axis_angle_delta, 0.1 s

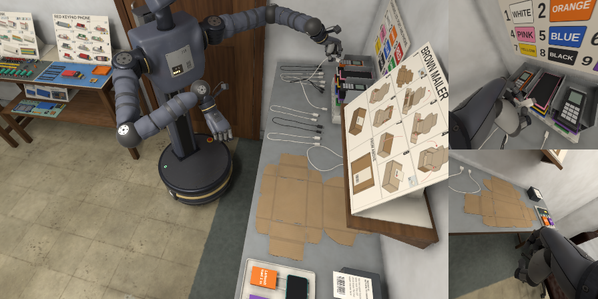R 505 -58 969, 0 0 -100, 100 0 0, 12, tips 17 28 106, 17 66 108, 6 44 74, -10 40 66, -22 39 60. L 511 610 1040, 40 3 -92, 8 -100 0, 4, tips 18 -33 106, 18 -60 108, 6 -45 62, -10 -43 56, -22 -42 51. Base. Camera 1133 -464 1804, -54 34 -77, 60 80 -6

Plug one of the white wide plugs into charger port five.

right position: 0.0 0.0 0.0; gripper: 1.2; thumb: 0.0 -0.1 0.0; index: 0.0 0.0 0.0; middle: 0.0 0.0 -0.1; ring: 0.0 0.0 0.0; little: 0.1 0.0 -0.1
left position: 0.2 -0.2 5.2; rotation: 0.07 0.81 -0.58 2.6; gripper: 0.0; thumb: 0.0 -0.8 -0.4; index: 0.1 0.9 -0.5; middle: 0.0 0.0 0.0; ring: 0.0 0.0 0.0; little: 0.0 -0.1 0.0
base: 0.0 0.0 0.0
